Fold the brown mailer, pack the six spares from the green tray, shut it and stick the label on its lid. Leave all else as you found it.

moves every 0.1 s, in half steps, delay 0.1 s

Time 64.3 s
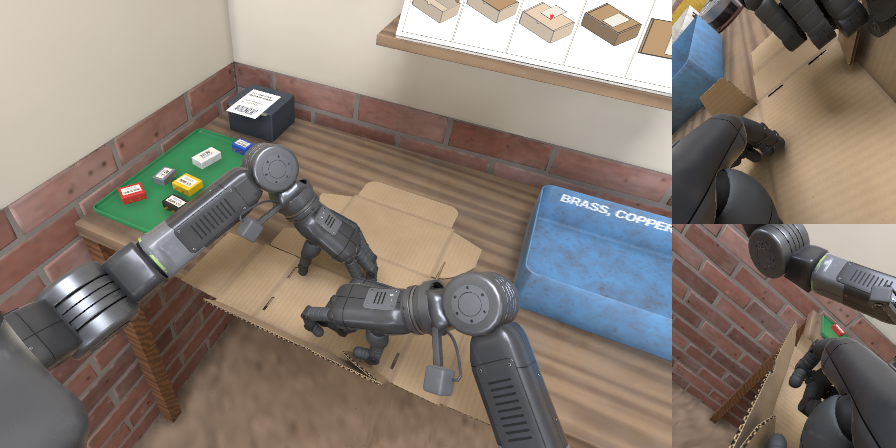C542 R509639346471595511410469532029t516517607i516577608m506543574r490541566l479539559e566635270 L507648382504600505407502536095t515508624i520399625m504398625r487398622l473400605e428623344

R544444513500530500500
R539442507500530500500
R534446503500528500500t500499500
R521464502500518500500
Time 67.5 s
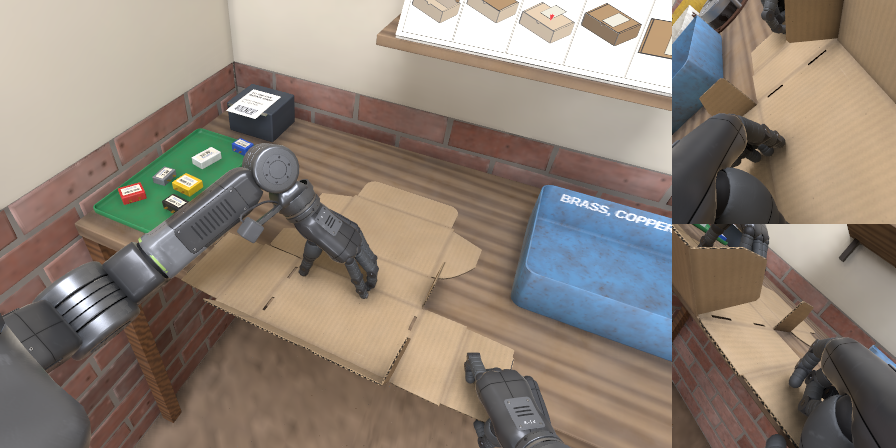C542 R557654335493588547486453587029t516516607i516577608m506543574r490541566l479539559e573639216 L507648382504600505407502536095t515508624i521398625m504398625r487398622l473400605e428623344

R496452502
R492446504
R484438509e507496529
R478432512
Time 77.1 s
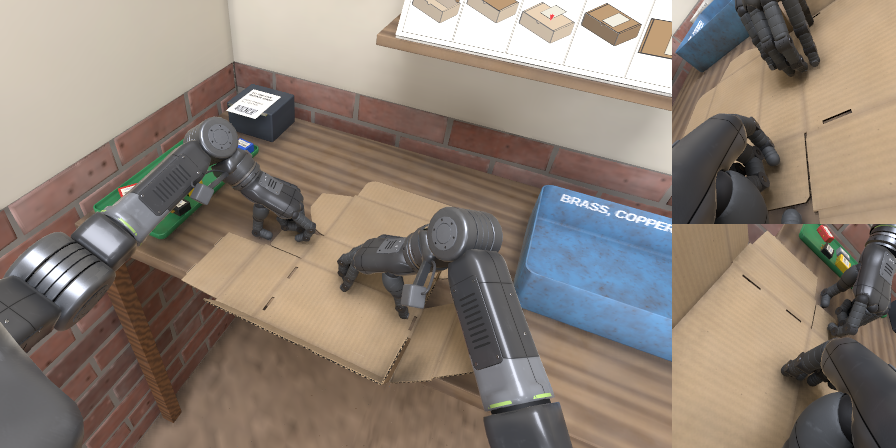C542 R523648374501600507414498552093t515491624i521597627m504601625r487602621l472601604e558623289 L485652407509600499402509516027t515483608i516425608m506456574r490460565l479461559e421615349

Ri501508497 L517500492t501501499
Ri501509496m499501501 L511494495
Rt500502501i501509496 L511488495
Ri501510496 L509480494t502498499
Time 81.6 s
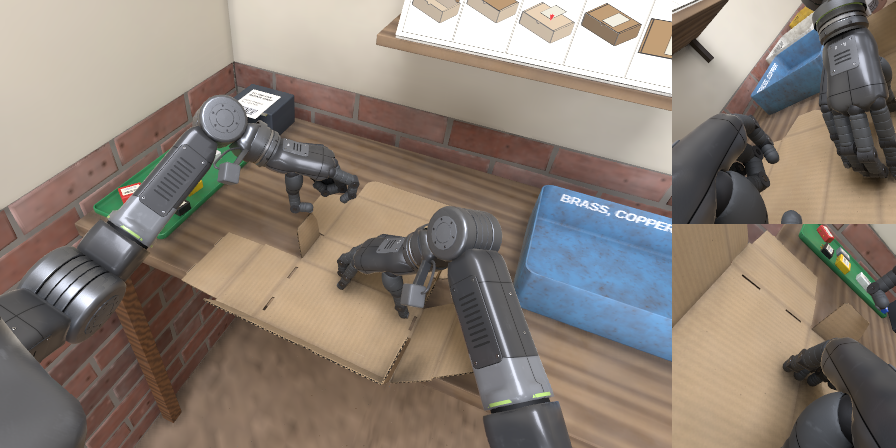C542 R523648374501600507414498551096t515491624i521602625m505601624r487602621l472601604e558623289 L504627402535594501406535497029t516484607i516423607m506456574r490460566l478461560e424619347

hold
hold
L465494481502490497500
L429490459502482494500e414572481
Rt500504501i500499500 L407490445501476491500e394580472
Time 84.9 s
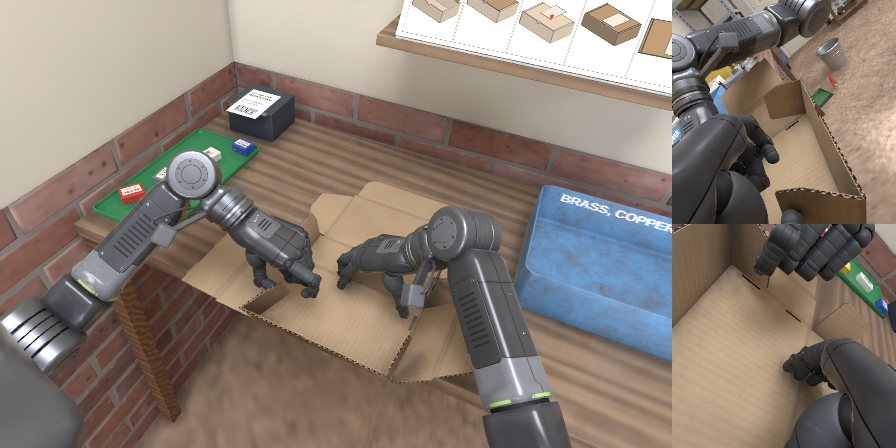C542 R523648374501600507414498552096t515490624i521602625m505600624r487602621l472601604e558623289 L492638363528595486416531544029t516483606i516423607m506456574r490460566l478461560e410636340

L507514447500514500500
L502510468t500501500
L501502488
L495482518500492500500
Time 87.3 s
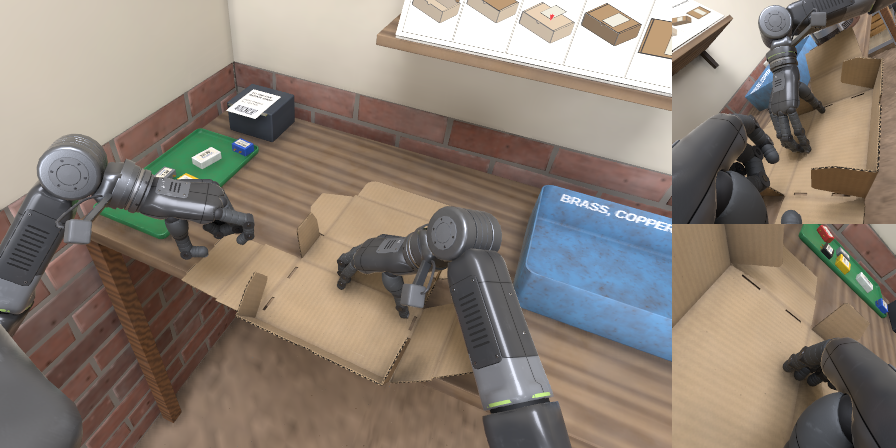C542 R523648374501600507414498552096t515490624i521602625m504601624r487602621l472601604e558623289 L465623372537593505408537488029t516483607i516423607m506456574r490460566l478461560e385641333

L448558506503466492500e456552422
L456570504503468492500
L463574502504470491500
L473578501503478492500
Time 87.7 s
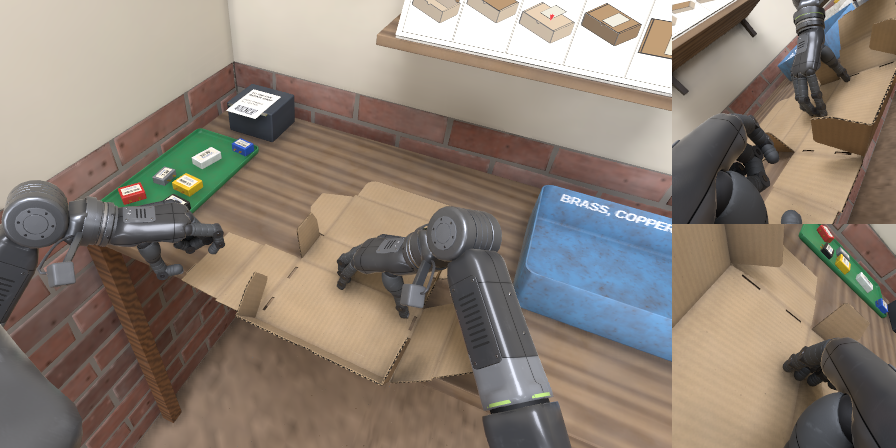C542 R522648374501600507414498552096t514490624i521602625m504601624r487602621l472601604e558623289 L455634375540590516416543467029t516483607i516423607m506456574r490460566l478461560e375651318

L482574502502484497500
L493568503
L501562506
L512538522500500500500
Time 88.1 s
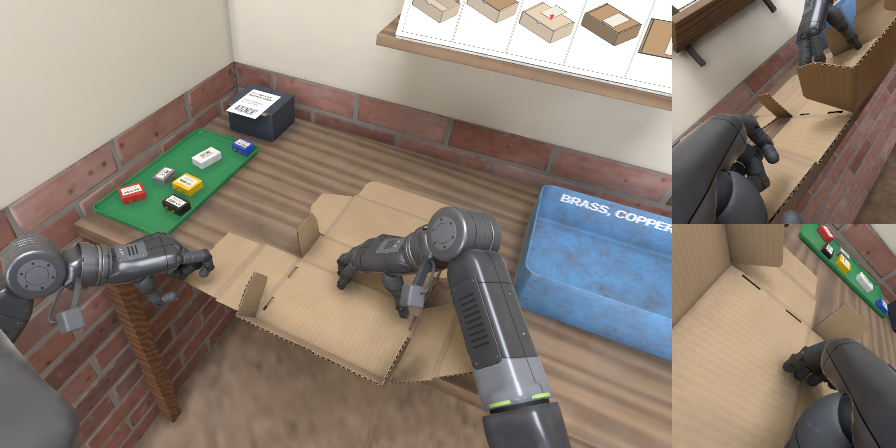C542 R522648374501600507414498552096t514490624i521602625m504601624r487602621l472601604e558623289 L450650375541588522422547458029t516483607i516423607m506456574r490460566l478461560e372658303

L522512539
L525496548e534496540
L524494547e534494540
L516478530
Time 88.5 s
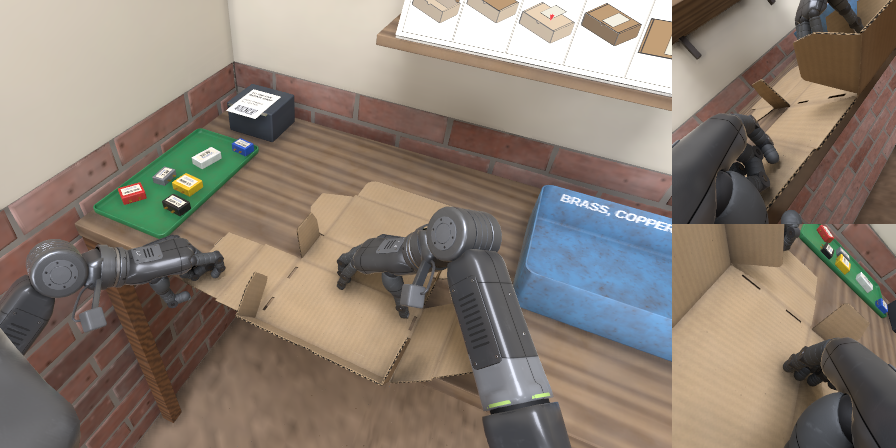C542 R522648374501600507414498552096t514490624i521602625m504601624r487602621l472601604e558623289 L454654382541588522422547458029t516483607i516423607m506456574r490460566l478461560e376658306

L508464510
L504454501
L507448497
L513440494
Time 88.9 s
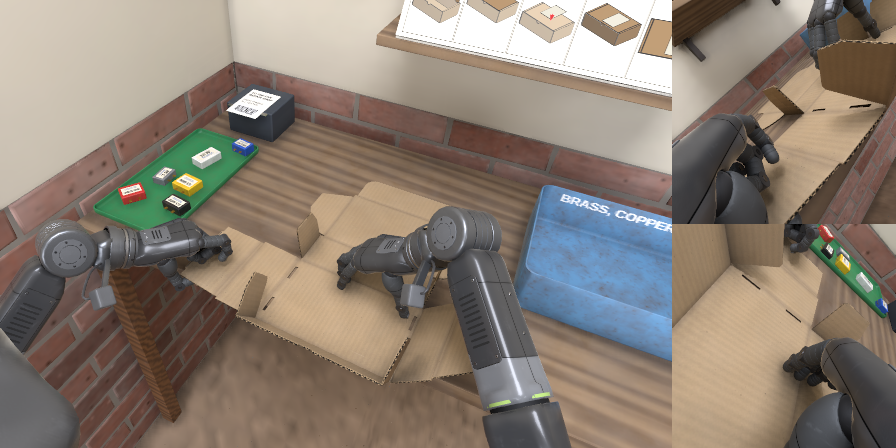C542 R522648374501600507414498552096t514490624i521602625m504601624r487602621l472601604e558623289 L456648385541588522422547458029t516483607i516423607m506456574r490460566l478461560e379656312

L522434493
L531430490
L539430485
L549434480e543484541
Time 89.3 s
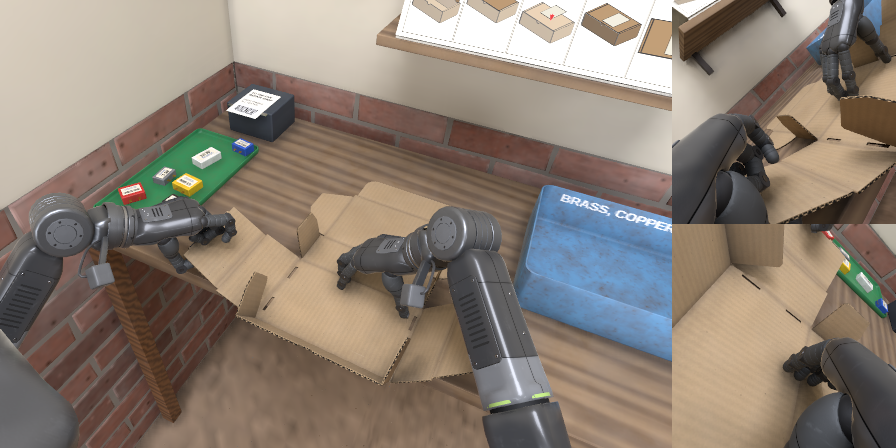C542 R522648374501600507414498552096t514490624i521602625m504601624r487602621l472601604e558623289 L460635384541588522423547458030t516484607i516423607m506456574r490460566l478461560e381652319

L557438476
L564448473
L571456470
L572468469
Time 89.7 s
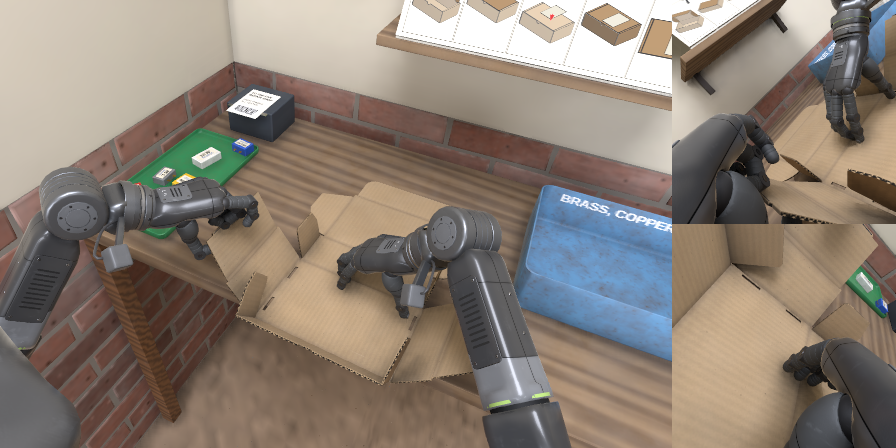C542 R522648374501600507414498552096t514490624i521602625m504601624r487602621l472601604e558623289 L471623379541588523422547458030t515484607i516423607m506456574r490460566l478461560e390648327

L572480469t502499499
L570490468
L567494468
L542498480t501500500
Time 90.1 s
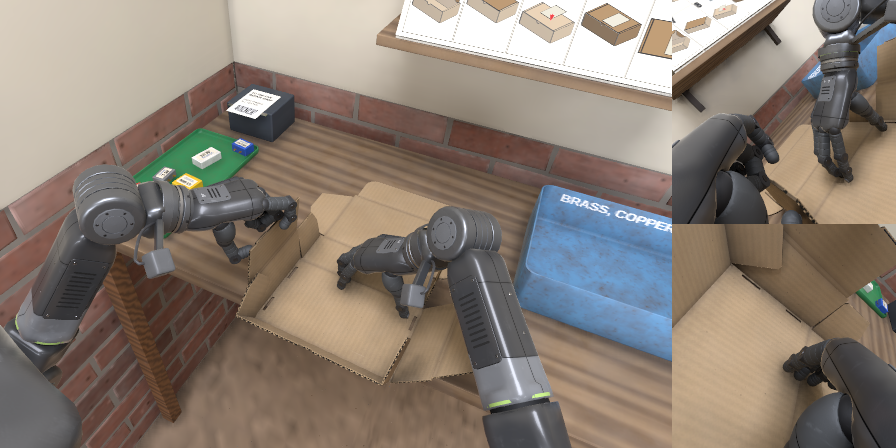C542 R522648374501600507414498552096t514490624i521602625m504601624r487602621l472601604e558623289 L485618373541588522422547458029t516483607i516423607m506456574r490460566l478461560e402647331

L511500495
L460502517e473506494
L421506531e443508488
L401518537
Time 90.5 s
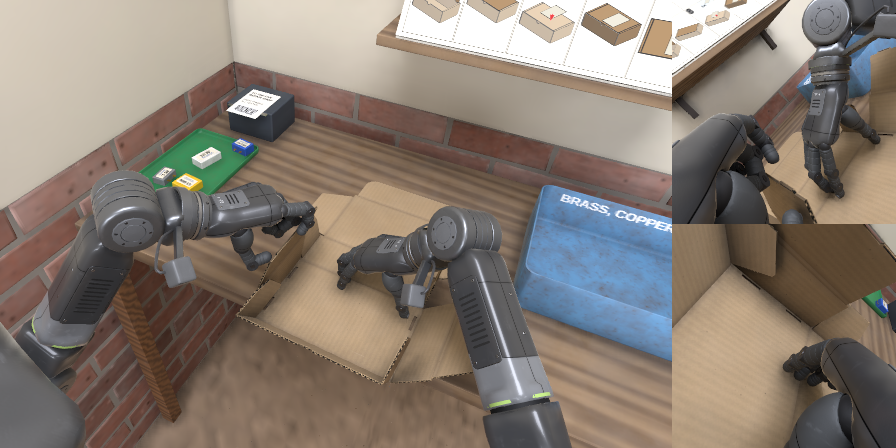C542 R523648374501600507414498552096t514490624i521602625m504601624r487602621l472601604e558623289 L488618371541588522422547458029t517483607i516423607m506456574r490460566l478461560e404647331

L407524531
L442520519t499500500
L479508505
hold
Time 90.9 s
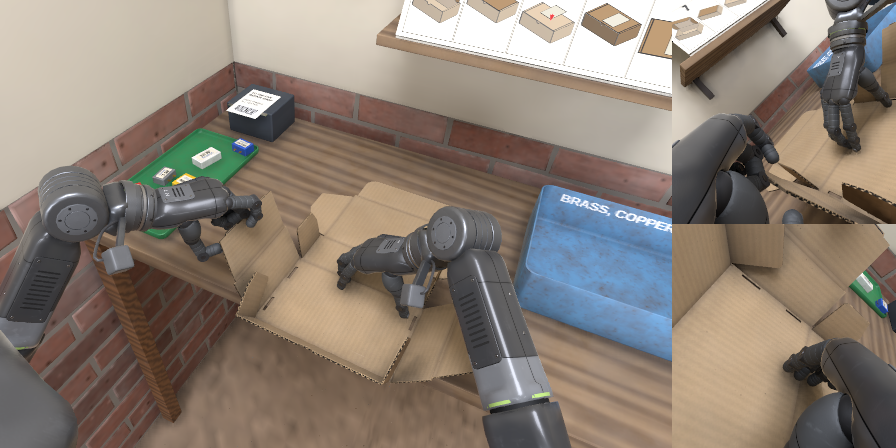C542 R522648374501600507414498552096t514490624i521602625m504601624r487602621l472601604e558623289 L470622377541588523423547458029t517483607i516423607m506456574r490460566l478461560e390648327

L503500499m501501500
hold
L484502492m501501501
L450508474m500500501
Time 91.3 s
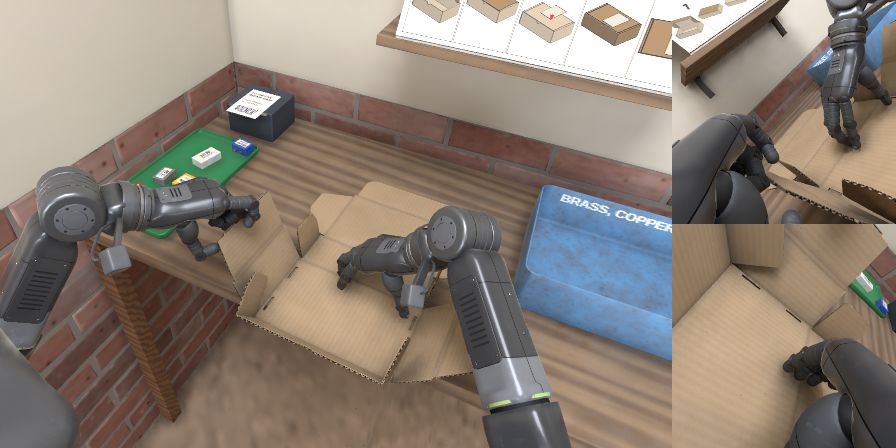C542 R522648374501600507414498552096t514490624i521602625m504601624r487602621l472601604e558623289 L470622377541588522423547458029t516483607i516423607m507457574r490460566l478461560e389648327

R500514493i500501500r500501500 L445500470498492503500t499506506i498495507
R494496484t500501500i500502500m499503501r500502500l500501499 L480480484492480509500t499510513i498489515
R488478478t501498500i500503499m500505501r500504500l500503499 L516460498488470514500t499513516i499485516
R487460477498500499500t502497499i500503499m501504500r500504500l500503498 L529454503487466515500t498517511i500484510
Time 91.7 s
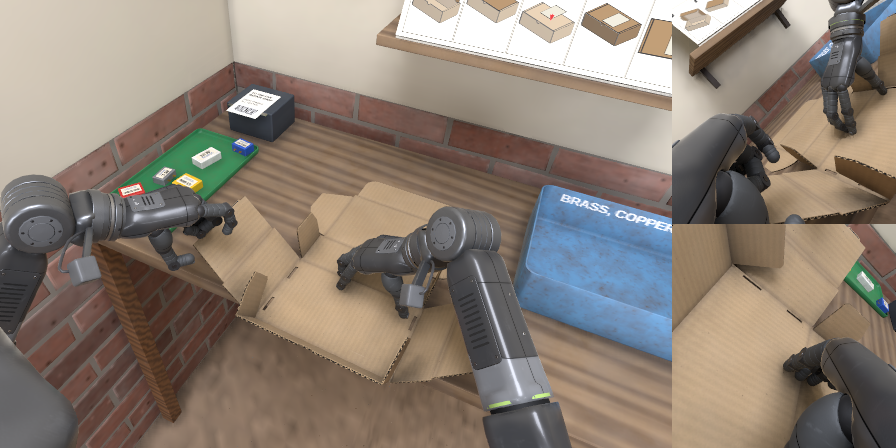C542 R522648373502600506414499552096t514491624i521603625m503602625r487603622l472601604e558623289 L462622373538590523424544452037t515489613i515417616m507457575r490460566l478461560e384649325

R486450474498502499500t501497499 L528456505488466514500t501516505i501486503
R483454474498506499500 L527460506485468512500t503514500i501490499
R483466474498512499500 L525468512481470507500t501507499
R484474477497518501500 L528476519479472503500t499504499
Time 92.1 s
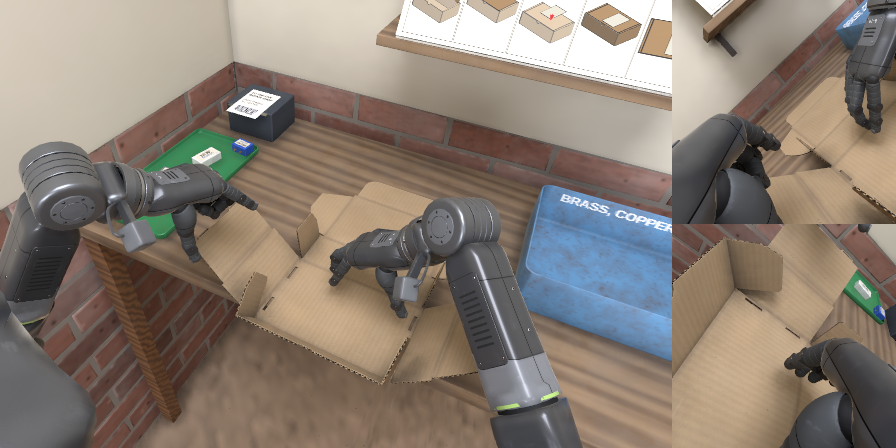C542 R519640368503600504415500553096t515488623i521606624m504606625r487607621l472604602e560622288 L467614375523595521435531431067t516509624i515397625m507457575r490460566l478461560e396639337

R485482476496522499500 L529484525477476499500
R483486474494528498500 L530490530475478495500e538466523
R483492472494532498500 L528494533472478491500e527470518
R481494471493536500500 L529498536470478487500e530476513
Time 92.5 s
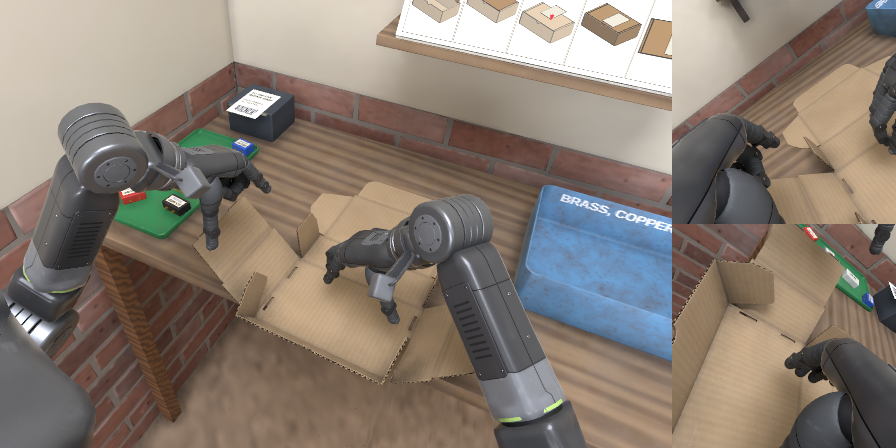C542 R516636364504600501425502566096t515488623i521606624m504606625r487607621l472604602e562622286 L473610379521597508448518416072t515513623i515395624m507457575r490460566l478461560e406631343

R483494472493538500500 L530498537470478487500
R485496473491538499500 L530500537470478487500
R485496473492538497500 L530500537471480485500e530478508
R482496473492538497500e499496502 L529500536471480485500e517472511
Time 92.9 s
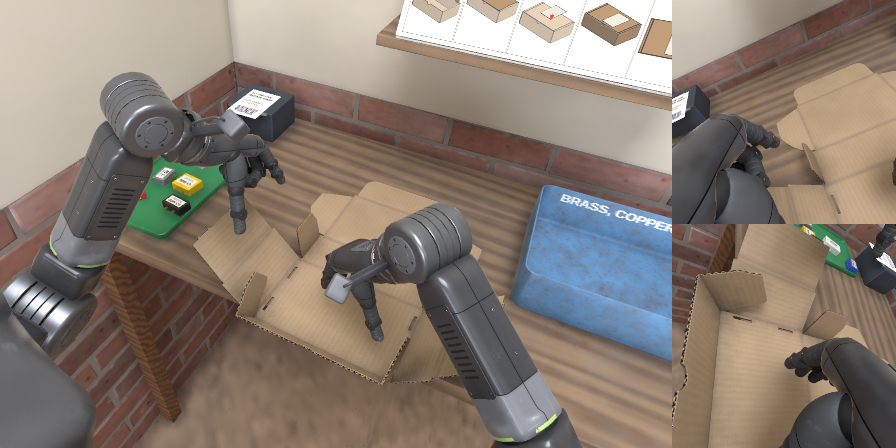C542 R513635358504600495445506583096t515488623i521606624m504606625r487607621l472604602e563623285 L480610387529595490463502407072t515513623i515395624m507457575r490460566l478461560e414626346

R480496472494538498500 L528500538471478485500e510466514
R483494472494538498500 L528500538470478487500e510464514
R483496472491536499500 L529502536470480487500e511464512
R483494472491536499500e491492513 L530500537471478485500e512462511
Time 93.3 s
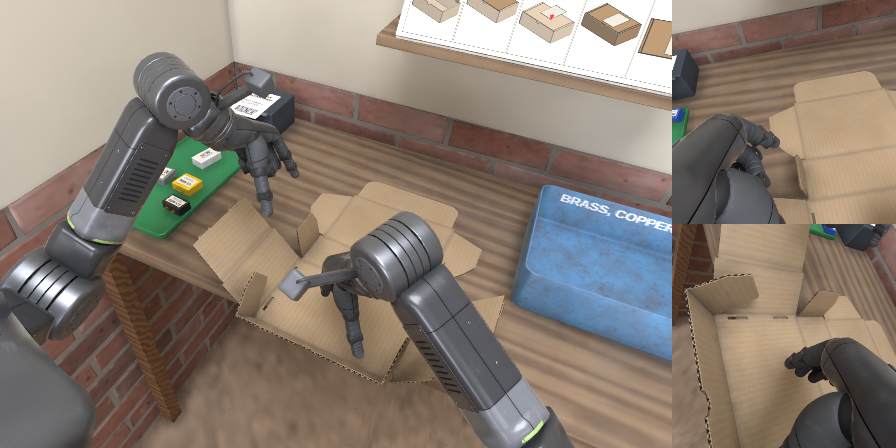C542 R509634352503599489469511595096t515488623i521606624m504606625r487607621l472604602e563623285 L486610394540588475477484404072t515513623i515395624m507457575r490460566l478461560e417619348

R482496473494536498500e498482513 L529502536471478485500e515464510
R483498472494538498500e503474514 L528502533470478487500e518464509
R486506478494534498500e504474512 L524508528475482488500e512470508
R488520485494530498500e504480505 L519520522482486491500e502482504
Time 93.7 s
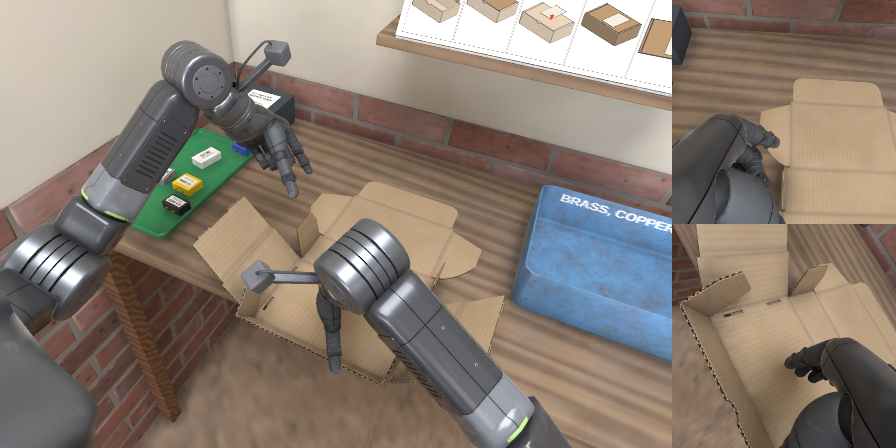C542 R506634346500599484495516599096t515488623i521606624m504606625r487607621l472604602e562620288 L493611402553577464489464407072t515513623i515395624m507457575r490460566l478461560e420612350

R492536494496522499500e506488499 L508532513489492495500e494500501
R496544502497516501500e506498494 L502536504e492514497
R502542508500508500500 L500536500
R505534511500504500500 L500526500
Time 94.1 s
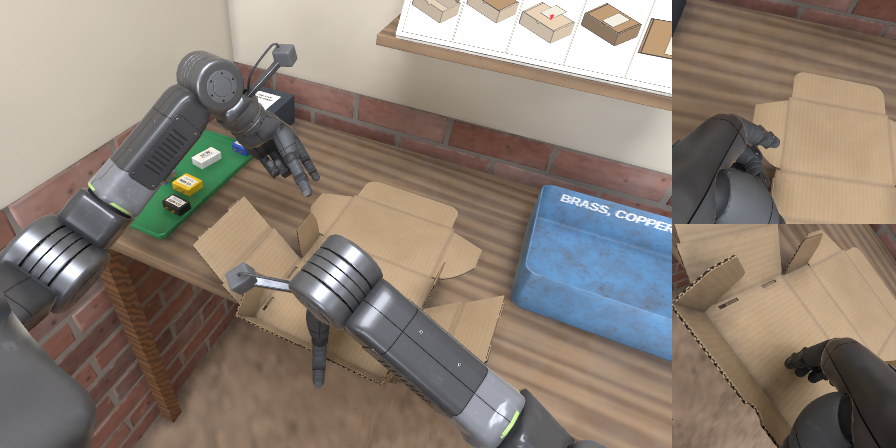C542 R504640345498598481512519597096t515488623i521606624m504606625r487607621l472604602e563617288 L496616405558571460493456411072t515513623i515395624m507457575r490460566l478461560e419610351

R508526510500498500500 L499518497
R507520507500492500500 L499512497
R512520503500484500500 L499508497
R517520500497472501500t499502501m500504501 L500504500
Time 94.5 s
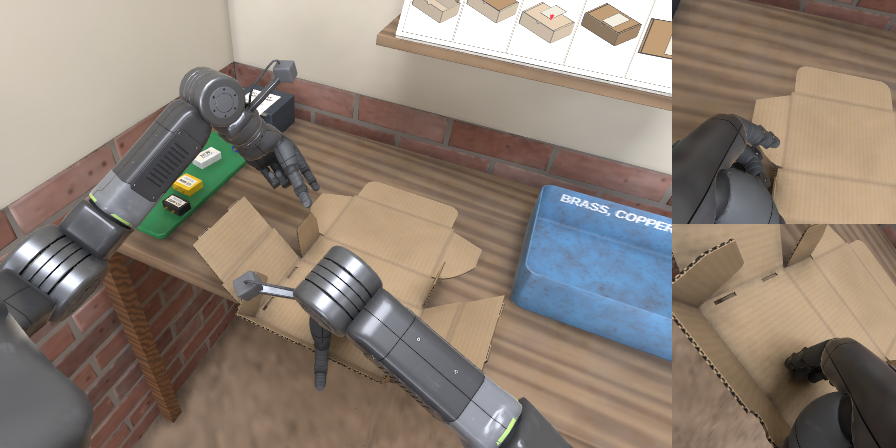C542 R505645347498598482512518598096t516486622i521606624m504603625r487607621l472604602e563619287 L496621405558571461493456410072t515513623i515395624m507457575r490460566l478461560e418613350

R520520499497464501500t498504501m500506501
R523520498494460501500m500508501
R521520497493460500500t498502500m499510500e514510478
R521520497493460500500m499512500
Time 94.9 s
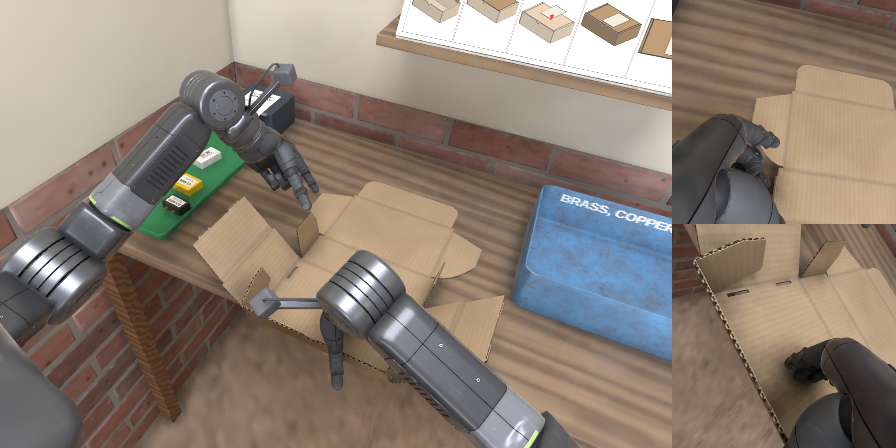C542 R508646348502599485489516598096t516489623i521606624m505599625r487607621l472604602e567618283 L496622405558571461493456410072t515513623i515395624m507457575r490460566l478461560e419614350

R523520498491460499500t498500500m498514500
R523518498491460499500m498515500
R523518498491460499500m498516500
R523520498491460499500t499500500m497517499
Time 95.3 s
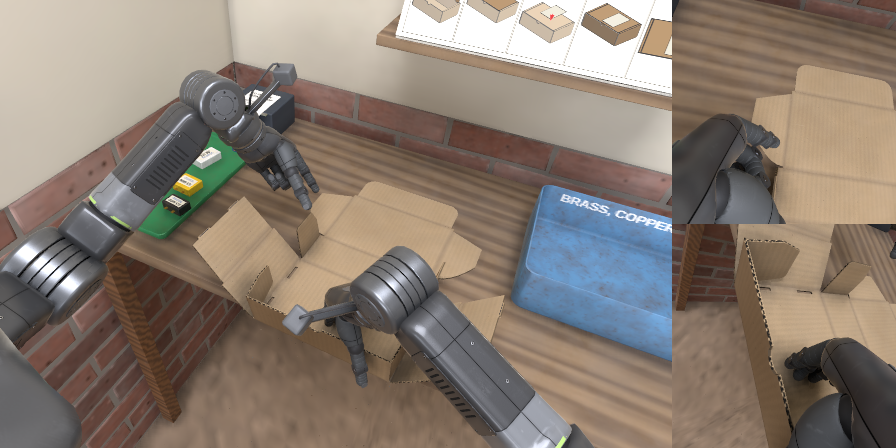C542 R512646348507599486462515591096t515489623i521606624m505601625r487607621l472604602e570618279 L496622405558571461493456410072t515513623i515395624m507457575r490460566l478461560e419614350

R519520501492470497500m497517499
R512520501491484496500m497516498
Rt499499500m497516498
hold
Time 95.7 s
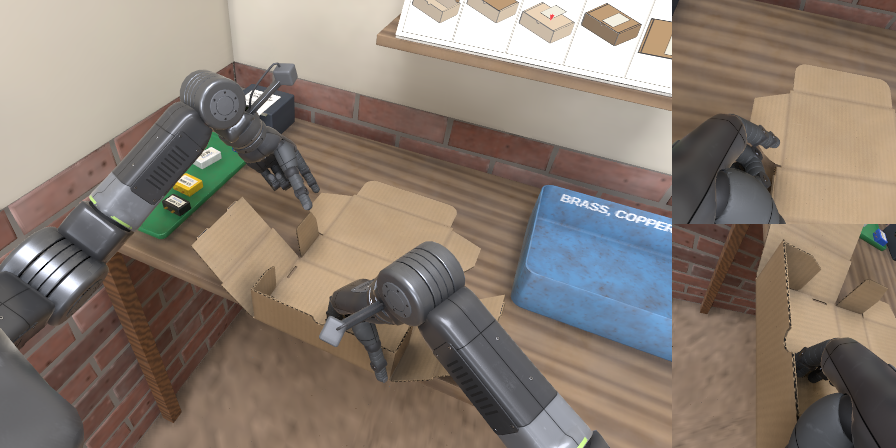C542 R515645349509599489444515582096t515489623i521606624m504607626r487607621l472604602e572618278 L496622405558571461493456410072t515513623i515395624m507457575r490460566l478461560e419614350

Rm497511498
Rt499501500
Rm497510498
Rm497509498
Rt500501500 L498500503
Rm497509499
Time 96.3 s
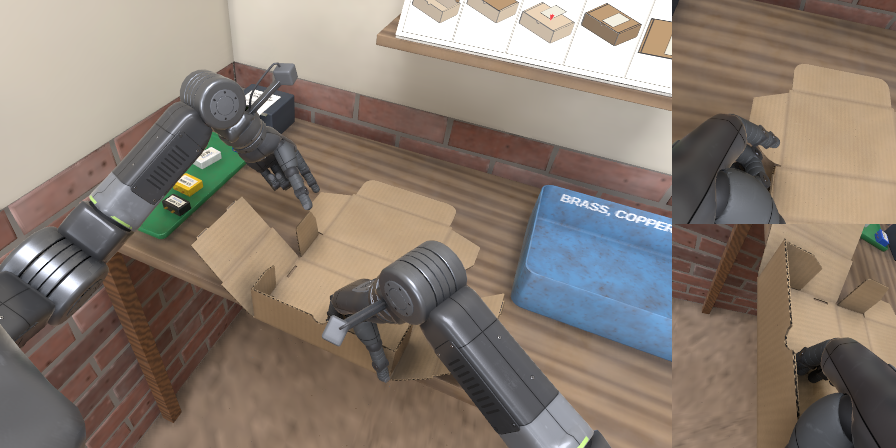C542 R516645349509599489444515581096t515488623i521606624m504609625r487607621l472604602e572618278 L496622405558571461493456410072t515513623i515395624m507457575r490460566l478461560e419614350

Rt500501500m498508499
Rt500501500
Rt500501500
Rt500501500m498507500
Rt500502500 Li500498499
Rt500502500 Lt500505498i501492497m499497510r500500503
Rm498507500 Lt499513493i503484491m498476532r498492526l501502511
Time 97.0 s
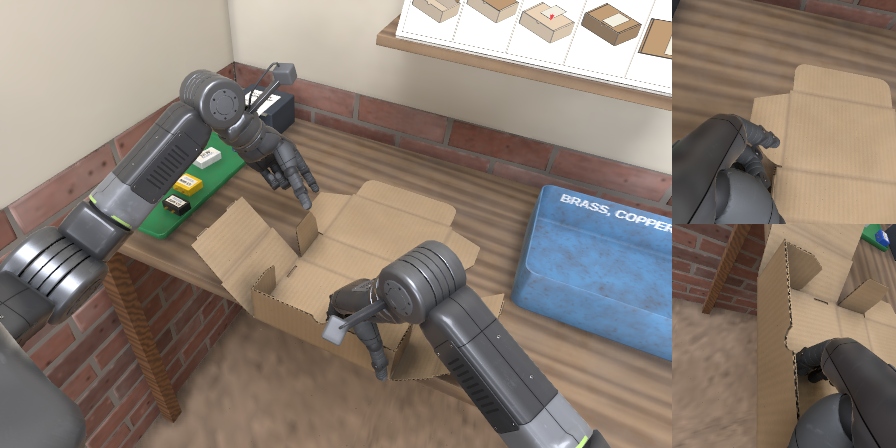C542 R515645349509599488443515581096t515491623i521606624m504608625r487607621l472604602e572618278 L496622405558571461493456410072t515513623i515395624m507457575r490460566l478461560e419614350

Lt500520488i505478486m497439539r496461547l497483539
Rm498506500 Lt502518487i504483488m499425524r496427540l493441541
Lt500512490i503489491m500435501r499422515l489419515
Lt501506494i501495494r499446493l491433488
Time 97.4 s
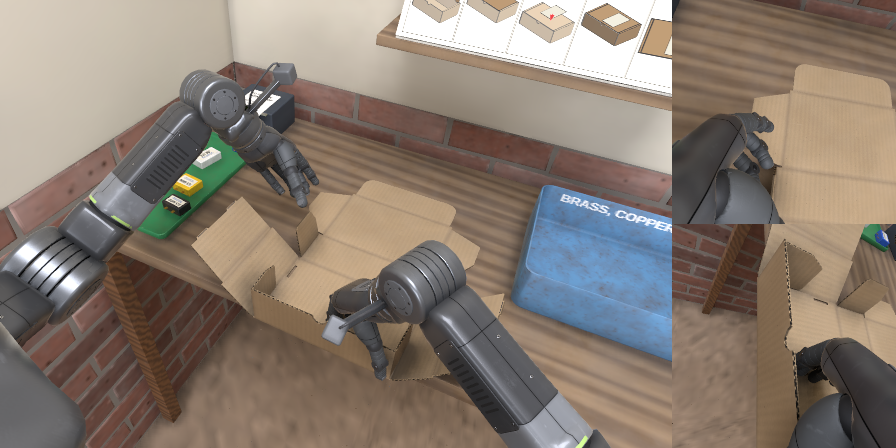C542 R515645349509599489443515581096t516492623i521606624m504608625r487607621l472604602e572618278 L496622405558571461493456410096t515531612i520375613m504404617r489426613l476445599e419614350

Lt499502497m500487494l498469482
Rm498505500 Lt498500499r500490494l501491491
Lt499500499r500496497l502495494
Rm498505501
